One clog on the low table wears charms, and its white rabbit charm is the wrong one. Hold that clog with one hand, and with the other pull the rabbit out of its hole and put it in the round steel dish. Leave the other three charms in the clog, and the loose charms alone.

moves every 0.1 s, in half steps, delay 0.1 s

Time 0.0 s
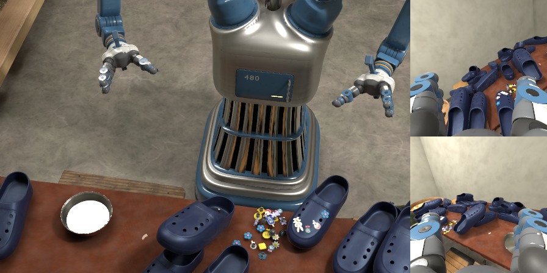C550 R445813572533507406406512468115t500428616i515570617m485570617e441738648 L604813545451507413420535548115t500572616i515429617m485429617e642733605

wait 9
R502500499502500499500 L501502497i500501500m500501500
R514506491508496500500t500505500i500494500m500494500 L508516487504494492500t500497500i500502500m500502500
R529514485516492499500t500511500i500488500m500488500 L517532474508488485500t500495502i500504501m500504501
R543522476522490497500t500511500 L524546461512486479500t500499500i500502500m500502500
R554526471522488497500t500510499i500490499m500490499 L528556456516484476500t500498501i500502501m500502501
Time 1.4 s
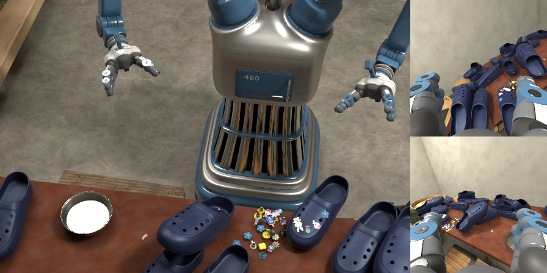C550 R450816569538517409408517465101t500437617i515561618m485561618e443736646 L607819539458516411420540545114t500569617i515432618m485432618e641735602

R557528468523488499500t500510499i500490499m500490499 L528560456518482476500t500493503i500505502m500505502
R555530468523490499500t500511500i500489500m500489500 L525562461520482477500t500499500i500501500m500501500
R555528468523490499500t500511499i500488498m500488498 L523560468521484479500t500497501i500503501m500503501
R555528468522490497500t500512497i500488496m500488496 L520558471524486482500t500495501i500505501m500505501
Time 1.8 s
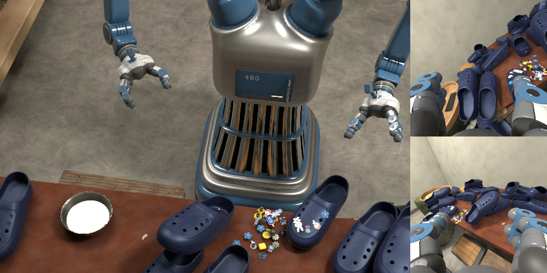C550 R461822563544529415411523461082t500447616i515551617m485551617e445736639 L612831531472533410422547541108t500566618i515435619m485435619e639739596

R555528468522490497500t500512495i500488494m500488494 L516558476524488484500t500503498i500497499m500497499
R556528470523488499500t500513492i500487493m500487493 L509556481525490486500
R556528470523488499500t500512494i500488495m500488495 L505554484526490490500
R555526468523490499500t500511496i500488497m500488497 L500554487527492492500i500498499m500498499
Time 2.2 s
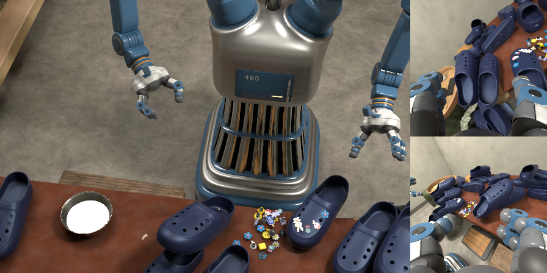C550 R474828556552542426415531458053t500461611i515537611m485537611e447737631 L615844526484551416424548544111t500567617i515434618m485434618e634742590

R557528468523490499500t500501500i500499500m500499500 L493550492526494496500
R555528468520490498500t500508496i500493497m500493497 L486548496527494498500
R555528468522490497500t500504500i500497500m500497500 L479546498527496500500
R555528468523490499500t500507497i500495498m500495498 L473542500526498504500
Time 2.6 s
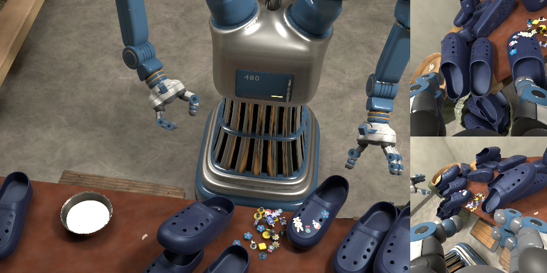C550 R486835548558552438418540458038t500469608i515530609m485530609e451740621 L613855524489567427423540549113t500569616i515433618m485433618e629745584

R555528468521490500500t500501501i500499501m500499501 L467540502527500506500
R556528470521490500500t500503499i500498499m500498499 L461536504526502509500
R556528470522490497500t500506497i500495498m500495498 L451532505525502513500
R557528468522488497500t500500501i500500501m500500501 L447526506524504516500
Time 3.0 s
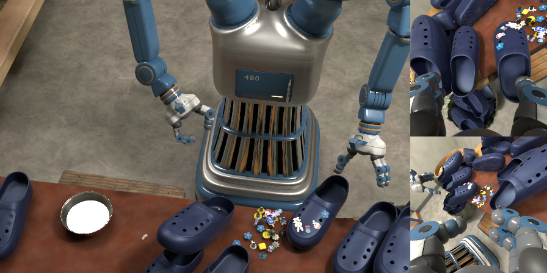C550 R498841541563561452422547459032t500472607i515527609m485527609e458744608 L605864525484580442421525556114t500569616i515433618m485433618e626748580

R557528468523488499500i500501501m500501501 L441520506522506518500
R557528468523490499500 L440516504520504519500
R555528468523490499500t500498501 L451510503514504517500
R554526471520490498500 L465504501508504512500
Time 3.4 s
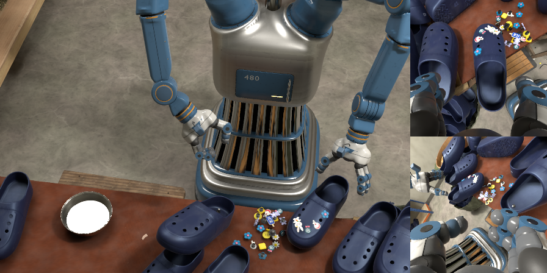C550 R512848533568568471427556461032t500472608i515527609m485527609e471749595 L592868525470585456421504561114t500569616i515433618m485433618e629754579

R545520476516492499500 L482500502504502507500
R532516482513496500500
R516508491506498500500
hold
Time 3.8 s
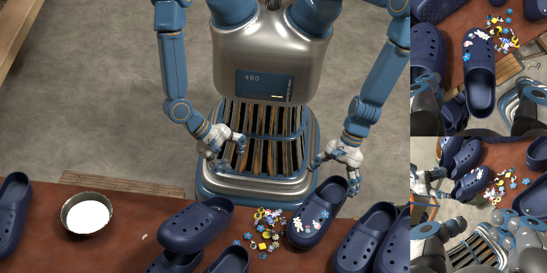C550 R519852529569570480429560464032t500472608i515527609m485527609e479754589 L589869526467585458421500562114t500569616i515433618m485433618e630755579

hold
hold
hold
L496522495506500494500t500495500i500504500m500504500
L493544490513500490500
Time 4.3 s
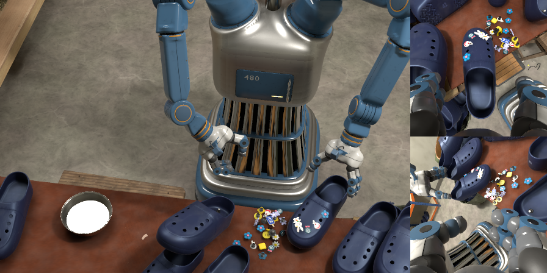C550 R519852529569570481429560464032t500472608i515527609m485527609e479754589 L590869525468585459421500562113t500569616i515433618m485433618e628756577

L490554488515500489500t500495500i500504500m500504500
L493554490515500487500t500495500i500504500m500504500
L494554494515500487500t500495500m500504500
L494552495515500487500t500495500i500504500
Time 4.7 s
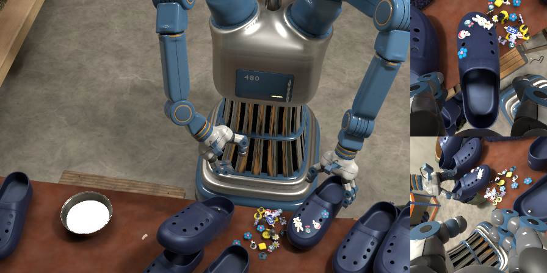C550 R519852529569570480429560464032t500472608i515527609m485527609e479754589 L588881523475592469422500562102t500562616i515438618m485438618e616763570

L497542499t500496500m500503500
L498530501503500497500t500496500i500503500m500503500
L501516502t500495500i500503500m500503500
Li500504500m500504500
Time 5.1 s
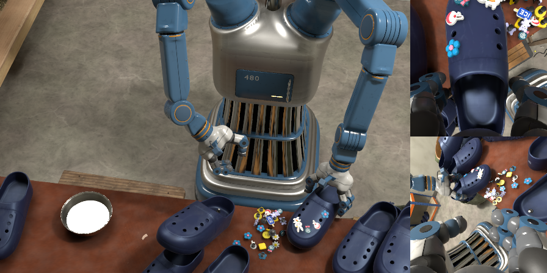C550 R519852529569570480429560464032t500472608i515527609m485527609e479754589 L587890523480595475422500562092t500557616i515442618m485442618e612769568

Lt500495500
Lt500501500i500504500m500504500
Li500504500m500504500
hold
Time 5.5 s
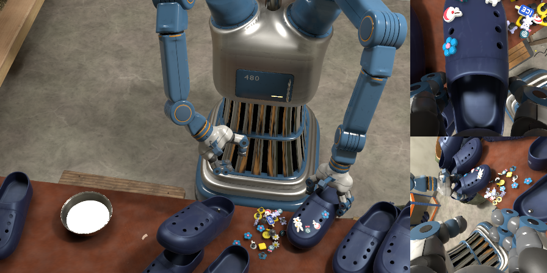C550 R519852529569570481429560464032t500472608i515527609m485527609e479754589 L587890523480595475422500562087t500555616i515445618m485446618e612769568

Li500499500m500504500
Lm500504500
hold
Lt500495500i500503500
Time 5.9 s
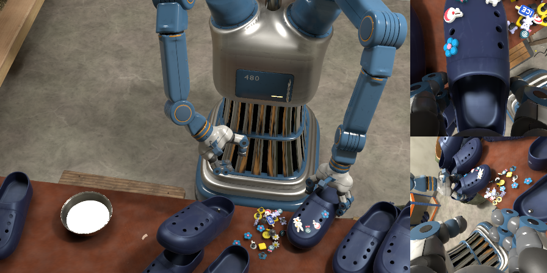C550 R519852529569570481429560464032t500472608i515527609m485527609e479754589 L587890523480595475422500562087t500556616i515445618m485448618e612768568

Lt500484500i500512500m500510500
Lt500475498i500520499m500518499
Lt500474497i500521499m500521498
Lt500474496i500522498m500523497
R503500501 L500496500t500474496
R513502502501502504500 L501480502493500498500
